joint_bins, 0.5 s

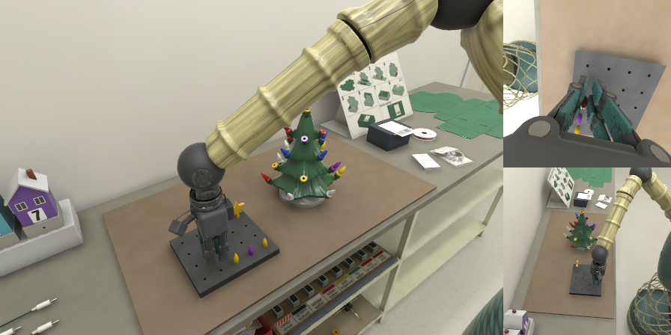R joints 138 -8 54 99 -37 -53 -16, 582 259 948, 1 1 -100, 100 -4 1, 11. Torso joints 523. Base. Camera 126 377 1466, 76 -37 -54, -47 -88 -5

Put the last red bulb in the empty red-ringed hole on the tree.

142 174 129 157 108 135 86 0 129 128 128 128
